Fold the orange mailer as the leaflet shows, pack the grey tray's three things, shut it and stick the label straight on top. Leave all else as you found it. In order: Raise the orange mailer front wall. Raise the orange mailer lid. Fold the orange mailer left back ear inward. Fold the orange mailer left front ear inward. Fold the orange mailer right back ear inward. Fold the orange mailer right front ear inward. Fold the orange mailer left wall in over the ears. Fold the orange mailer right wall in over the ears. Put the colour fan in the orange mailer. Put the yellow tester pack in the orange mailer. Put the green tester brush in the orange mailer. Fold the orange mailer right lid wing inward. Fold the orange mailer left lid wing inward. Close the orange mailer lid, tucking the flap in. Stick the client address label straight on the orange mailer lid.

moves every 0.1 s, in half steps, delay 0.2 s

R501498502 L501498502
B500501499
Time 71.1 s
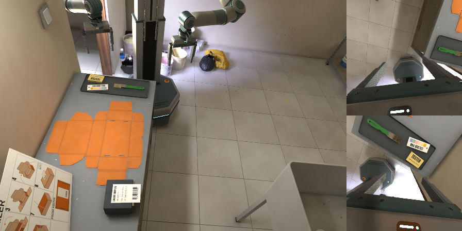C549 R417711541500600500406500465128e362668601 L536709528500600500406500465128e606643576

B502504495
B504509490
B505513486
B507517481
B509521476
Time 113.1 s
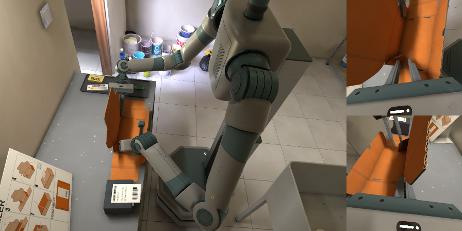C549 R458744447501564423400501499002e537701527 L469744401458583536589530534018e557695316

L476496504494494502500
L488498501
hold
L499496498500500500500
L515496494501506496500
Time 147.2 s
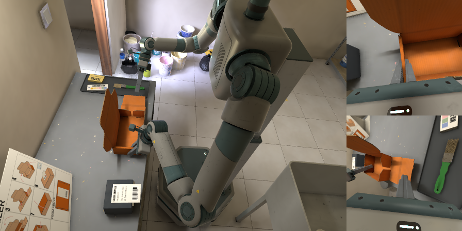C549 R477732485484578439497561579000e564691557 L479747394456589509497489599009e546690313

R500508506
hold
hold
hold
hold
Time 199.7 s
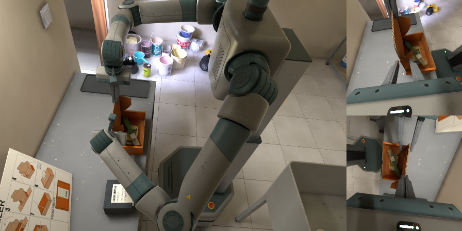C549 R460692425496600500400496498002e470631510 L462717401496575566600504502037e528668299

R502500501 L498498507
R504494501500500500524 L499496502500498500486
R502466501
R499440502500500500510 L502496499
R467436500 L502496499501500502500
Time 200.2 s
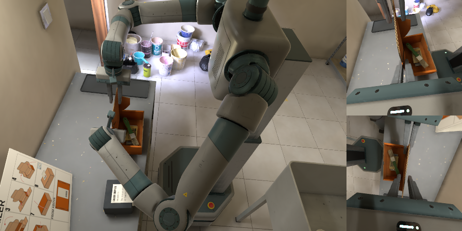C549 R460692425497600500400497498026e470631510 L460717403496575566600503502006e526669301

R432454501500500500512e491462488
R424496501e495484489
R442530501e500506492
R492546502
R536542503
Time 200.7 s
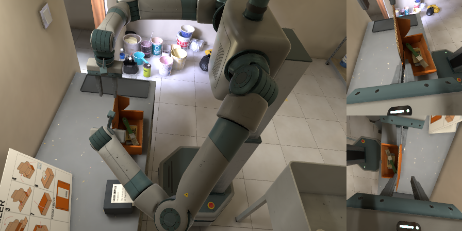C549 R451683425497600500400497498048e468624508 L460716403496575566600504502006e526669301

R559530505
R559524503
R552530503
R548540502
R540552502
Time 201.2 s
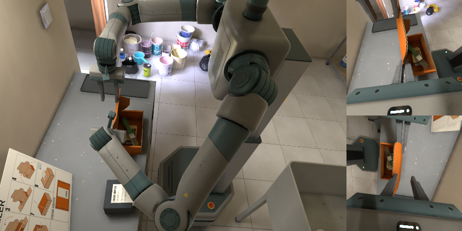C549 R455691425496600500400496498047e469629509 L461717403496575566600505501006e526669300

R532558502
R521554501
R513544501
R509532502
R509526502499500498492 L502494501502498499518
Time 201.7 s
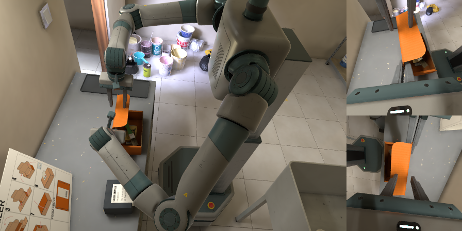C549 R463700425497600501400497498047e471636510 L460717402496575566600504501006e526669301

R509520502500500484500 L506494498
R507516502501500473500 L513496493501498498534
R504510501500500475500 L516498475
R504506501500500485500 L518496458500500500504
L516488442
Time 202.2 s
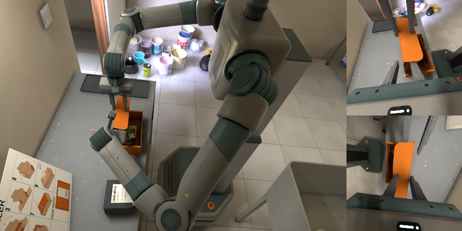C549 R464705425504600500400504498039e472639509 L461716402496574567600504502042e527668300

L513480439500500500500
L509482454
hold
hold
hold
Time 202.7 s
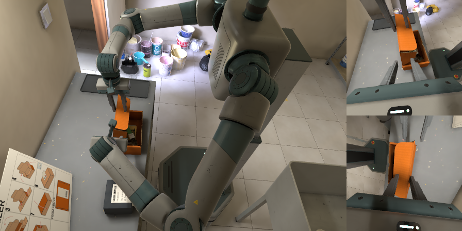C549 R465706425511599501401511498040e472640509 L464714391496574567600504502046e533663292

hold
hold
R501502502501496502500 L488522478510496497474
R501502504500492500500 L471548460521494494460
L447572456528494495460
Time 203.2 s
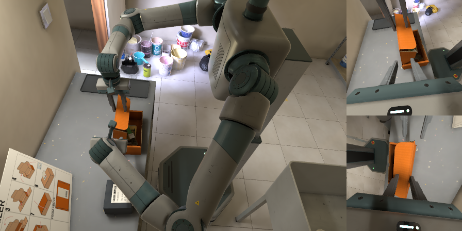C549 R465706425511599501401511498040e472640509 L464714390496574567600504502046e533663292

R503504503501496502500 L434578476529496499487
R512506505498500509500 L437582520525504500500
R522512505498500517497 L453580560521510501500
R533516506497500521500 L475574593515518500500
R536520505500500523500 L493566607511520501500
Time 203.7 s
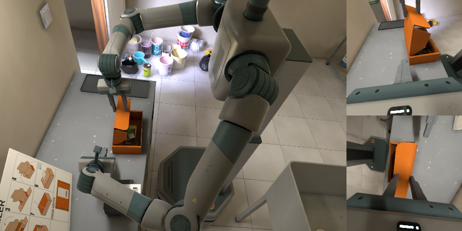C549 R465706425508600501401509494038e472640509 L452730385498560580600500503000e533672299

R536524505500500523500 L505554608506518500500
R533526506500500523500 L516544601504512501500e469532570
R532528504498500523500e507518502 L522532591
R530530505498500525497 L523526579
R531534507500500531500 L518514553
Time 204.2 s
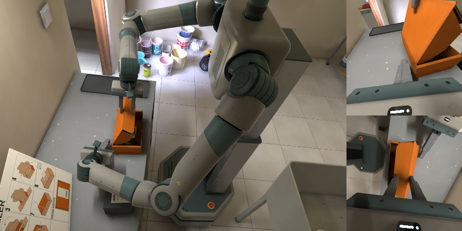C549 R472710426491600499401491494037e473643511 L451743407508553584600500491000e523683319

R533538506500500539500
R533542506499500544500 L504500507
R530542503498500546500
R526542504497500544500
R521538503497500542500
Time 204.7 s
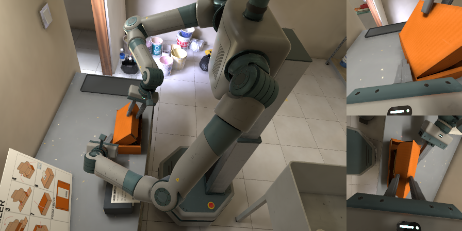C549 R479717426464593498407464495035e476650508 L454745416508553584600500491000e523686324

R519536501498500540500
R517536502497500536500
R515530502498500525500
R513524501498500509500
R513518503500500485500
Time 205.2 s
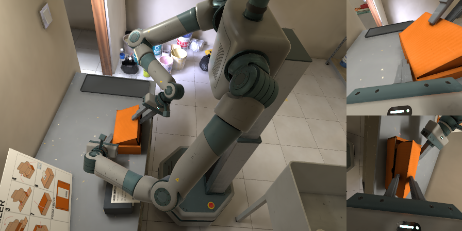C549 R483726427438578497422438496035e481662501 L454745416508553584600500491000e523686324

R515514502504500466507
R517510504504498451500e484468535
R519508503504500445507
R519510503502500444500
R517514502502500446500
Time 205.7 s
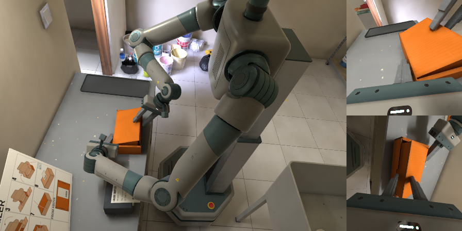C549 R486729427452588498412452495050e482662503 L454745416508553584600500491000e523686324

R513520503501500456500
R511526501502500468500
R507530502499500482500
R504528501500500492503
R502520501
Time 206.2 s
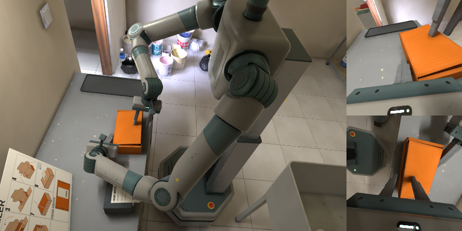C549 R489733427484599500401484494050e480658509 L454746416508553584600500491000e523686324

hold
hold
hold
hold
L501498502
hold
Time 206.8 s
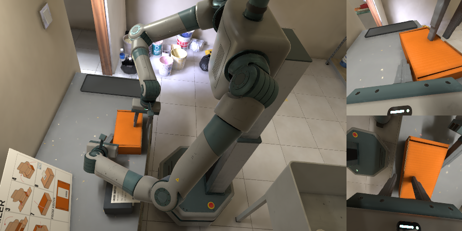C549 R489736427486599499401486494053e481660510 L454745416508553584600500491000e523686324

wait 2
R501472502499502498488 L491484465
R495442505499506498477 L481468428
R476424510495520495500 L479458396493496504500
R457432519489534490490 L489456385486492508500
R441446528486546485500 L507458376471482514500
R432454532483552484492e505474567 L524460378459476519512e567428375
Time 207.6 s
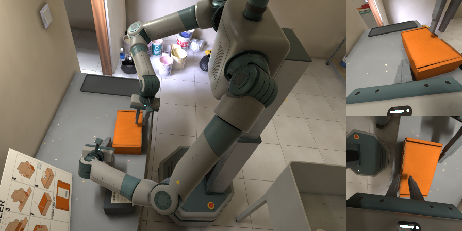C549 R486727428488599498401488501020e479655513 L451741403506555583600501492000e525681315

R428460531483556484500 L545468395446474522500e568418381
R426462532483558484488 L560476420439476520500e556426405
R426462532483556484500 L574486452436480517500e537452443
R429464531483554484500 L580494473435482513500e517482479
R450474521487538489500 L581498485433482511500e499512511
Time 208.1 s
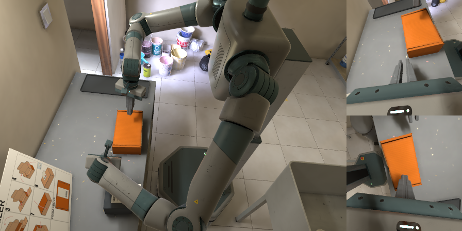C549 R473719433497599490407501537000e480651525 L457735381486578561599513505012e536668294

R474486513 L583498487430482510505
L585496486429482512500
L587494484429480514508
L589492477436476525500
L589492471443474535503
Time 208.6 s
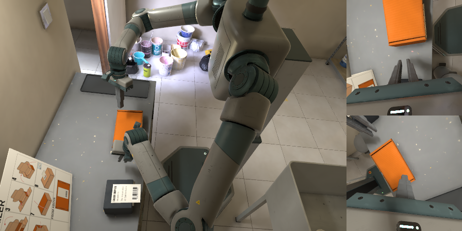C549 R462714438501598483420512559000e482650532 L475734376473595514596526508017e538670295

L583490462459474548500
L576490458472476559503
L567492454484480566500
L562492451493484570504
L558490446498488571500e622500470
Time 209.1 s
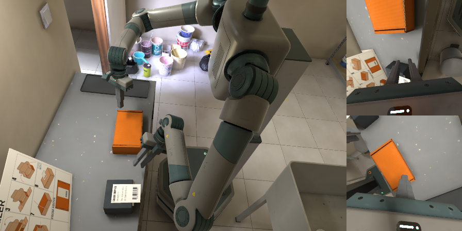C549 R463714438501598483420511559000e482650532 L492732369449581473582556511028e544683305

L555488440498494573500e641488463
L542490429498512563500e620452438
L524494419499530550500e576408410
L507498409497544536500
L499502409496550526500
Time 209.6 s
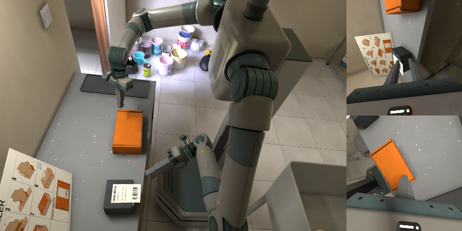C549 R463714438501598483420511559000e482650532 L504731357417545467543589515032e571682297

L499504432496540516500
L501502465
L502498491
R503498503
hold
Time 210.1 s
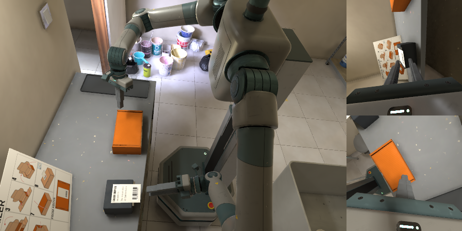C549 R462714437501598483420511559000e482650531 L505731340404527493527596503032e576660280

hold
hold
L500498500
hold
hold
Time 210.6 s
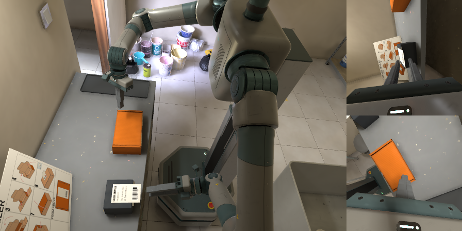C549 R463714437501598483420511559000e482650531 L505731340404527493527596502032e576659279

L501498502
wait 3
L483500498
L464504497
L453506496
L455506495
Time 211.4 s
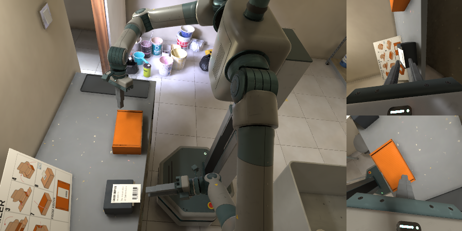C549 R463714437501598483420511559000e482650531 L503731340404527493527596502032e575659279

L460504498
L464500497500500500496
L477498500
L490494501500500500488
hold
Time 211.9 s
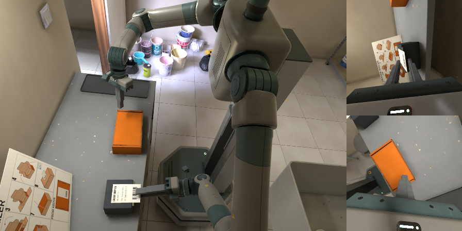C549 R463714437501598483420511559000e482650531 L493733339404527493527596502028e572660280

L501494502
hold
L502496501498500501484
L502496501
hold
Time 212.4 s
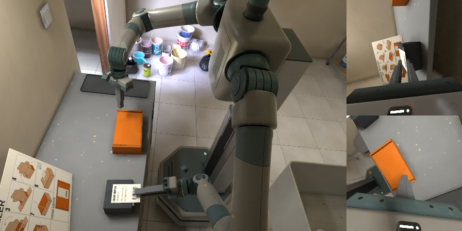C549 R463714437501598483420511559000e482650531 L492732339404527493527596502002e571660280

L502498501500500500500
L502498501
hold
hold
hold
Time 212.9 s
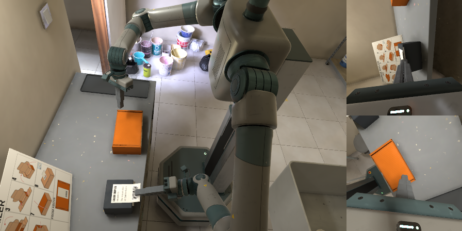C549 R463714437501598483420511559000e482650531 L492732339404527493527596502000e571660280

hold
L505498503
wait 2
L513480503
L522458505
L529430515e501466481
L525418533
L508432570
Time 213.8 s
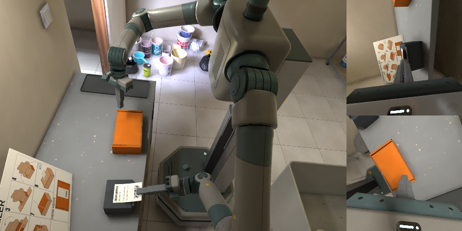C549 R463714437501598483420511559000e482650531 L494728339404527493527596502000e572658279

L487456609
L472478638501502502500
L466488649e461624589
L467492651e456624602
L467494651e453620613
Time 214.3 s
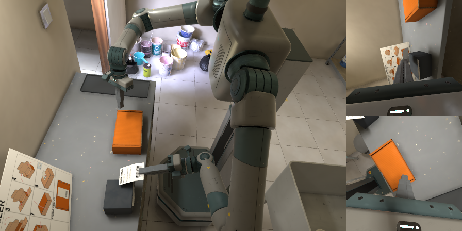C549 R463714437501598483420511559000e482650531 L493717358404528493528596502000e570665283

L467494651500502500500e454610624
L467494651e454600632
L467492651e453590636
L468494649500502500500e454578640
L475494641e459566635
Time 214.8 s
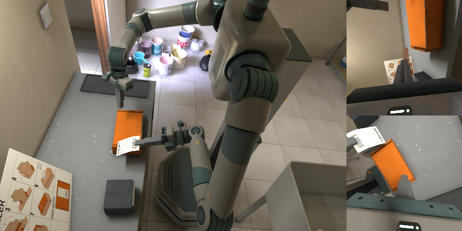C549 R463714437501598483420511559000e482650531 L486716391404527494527596502000e561691308

L482498631e467552626
L490500620e475542620
L493500609e481532608
L499498575
L502498539
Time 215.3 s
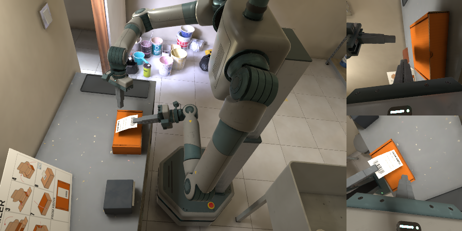C549 R463714438501598483420511559000e482650531 L481716420404527494527596501000e553705338

hold
L502500499
hold
hold
hold
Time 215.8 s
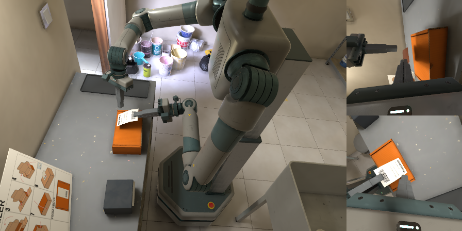C549 R463714438501598483420511559000e482650531 L481716427404527495527596501000e552708348

hold
L501498498
hold
hold
hold
R500520477511500501500 L498524499
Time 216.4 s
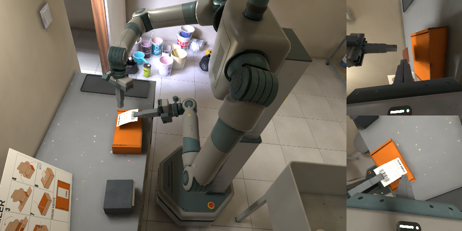C549 R463714438501598483420511559000e482650531 L480716427404527495527596501000e552708347

R497540457519500501500 L497550497
R496556437527500501500 L503564497
R494558437528502503500 L514560496
R497558455519502503500 L518550499e511504501
R501556479 L519542501e507502502
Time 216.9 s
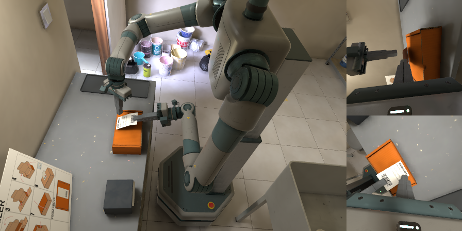C549 R462723429501600496420503560000e478652515 L480725427404527495527596501000e554708346

R501550498502500501500 L513526503
R503542503
R501532502
R502522499
R502510499 L502496499
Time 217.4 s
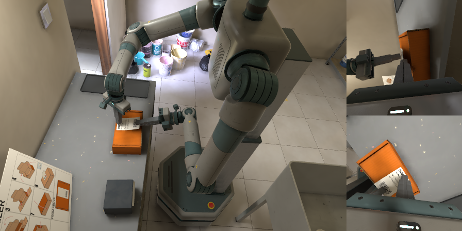C549 R461733427500600500420500560000e479656509 L483731427404527495527596501000e556708346

R502504499 L502494499500498500514
L502492499
L506492500
L530488503
L555484506
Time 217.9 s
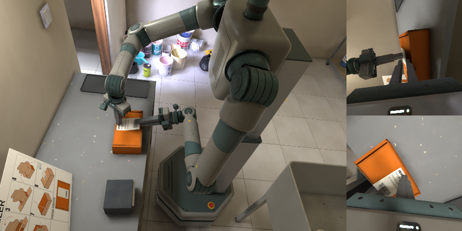C549 R461734427500600500420500560000e480658509 L482730427404527494527596502014e556708347

L567498505
L563518504500500500486e534506504
L540544504e521504503
L517560502e509502504
L494560500e497500505
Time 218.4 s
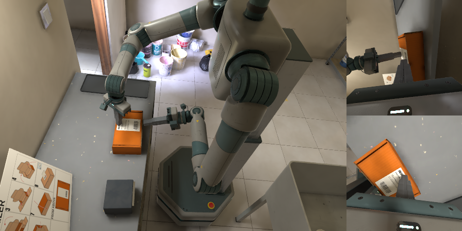C549 R461734427500600500420500560000e480658509 L493731428404528494528596502000e562710347

R506504500 L479546497
R521504501 L481526499
R538506503
R554506502
R561506505 L502500499
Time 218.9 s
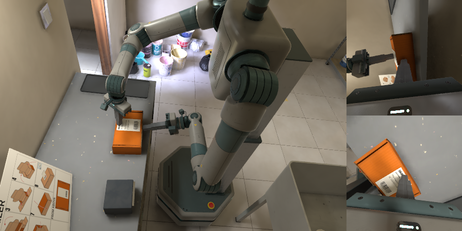C549 R462734426499600500420500560000e480658509 L492741428404527494527596502000e562710348

R563506504
R561506505
R561506505e508512506
R563506504
R561504505
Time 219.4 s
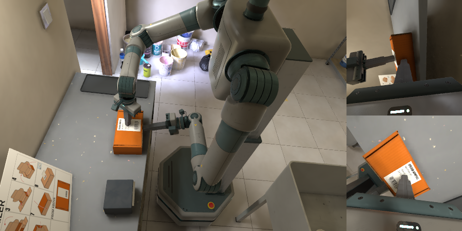C549 R474735427499600500420499560000e482661511 L492741428404528494527596502000e562710348

R559504503
R542504503
R525504502
hold
hold
